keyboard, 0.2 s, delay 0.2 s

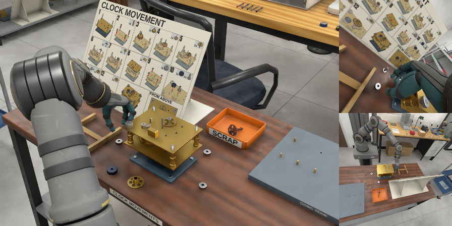R -136 632 853, 1 100 -1, 79 0 61, 25, tips 12 20 105, 20 58 106, 5 58 105. Base. Camera 702, 0 57 82, 100 1 0

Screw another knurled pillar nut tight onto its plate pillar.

> a1 f1
